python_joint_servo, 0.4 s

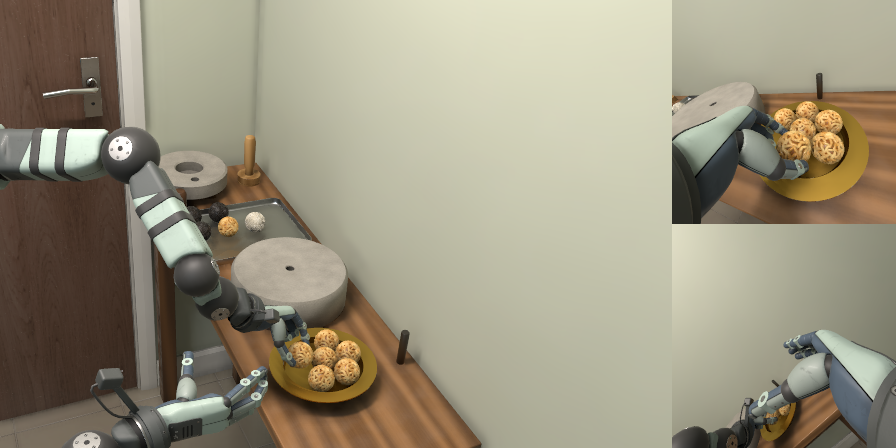R joints 141 59 -4 121 -53 6 3, 515 -218 290, 32 95 5, 95 -31 -3, 81, tips 13 -10 103, 18 89 104, 3 90 105, -11 90 102. L joints 105 -8 44 72 61 19 66, 642 53 78, 49 -27 -83, -50 -87 -1, 27, tips 13 -11 105, 13 -65 105, 5 -37 56, -8 -35 50. Torso joints 677. Base. Camera 520 -959 974, 14 84 -52, 99 -10 9
right.servo_j([2.460, 1.024, -0.077, 2.107, -0.933, 0.111, 0.049])
right.gripper.move(0.081)
right.move_thumb(0.013, -0.010, 0.103)
right.move_index(0.018, 0.089, 0.104)
right.move_middle(0.003, 0.090, 0.105)
right.move_ring(-0.011, 0.090, 0.102)
left.servo_j([1.829, -0.134, 0.763, 1.263, 1.067, 0.338, 1.144])
left.gripper.move(0.027)
left.move_thumb(0.013, -0.011, 0.105)
left.move_index(0.013, -0.065, 0.105)
left.move_middle(0.005, -0.037, 0.056)
left.move_ring(-0.008, -0.035, 0.050)
torso.move(0.677)
base.move(0.000, 0.000, 0.000)

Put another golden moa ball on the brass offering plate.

left.servo_j([1.800, -0.137, 0.743, 1.251, 1.043, 0.363, 1.142])
left.gripper.move(0.013)
left.move_thumb(0.013, -0.017, 0.104)
left.move_index(0.013, -0.059, 0.105)
